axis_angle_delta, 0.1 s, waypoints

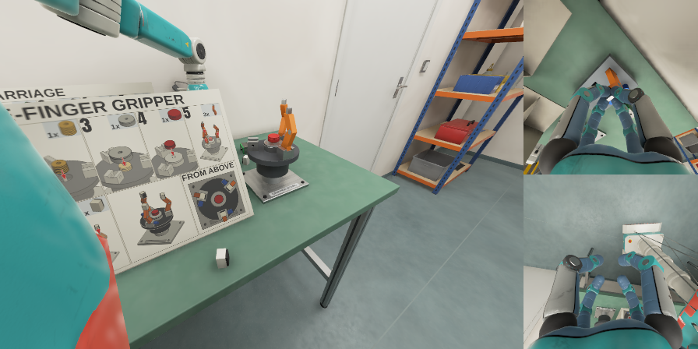R 398 -325 322, 0 0 -100, -67 75 0, 33, tips 0 -23 123, 23 0 123, 0 23 123, -23 0 123. L 464 676 127, 0 0 -100, 28 96 0, 8, tips 0 10 124, 10 0 124, 0 -12 125, -10 0 125. Base. Head 44 33. Camera 140 62 320, 60 58 -55, 70 -72 0

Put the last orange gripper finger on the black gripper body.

right position: 0.1 0.0 0.0; rotation: -0.65 -0.76 0.04 0.4; gripper: 3.3; thumb: 0.0 0.1 0.0; index: 0.0 0.0 0.0; middle: 0.0 -0.1 0.0; ring: 0.1 0.0 0.0
left position: 0.0 0.0 1.5; rotation: 0.18 -0.12 -0.98 0.8; gripper: 0.0; thumb: 0.0 -0.6 -0.3; index: -0.6 0.0 -0.3; middle: 0.0 0.9 -0.4; ring: 0.8 0.0 -0.4
base: 0.0 0.0 -0.1
head: -0.3 0.0
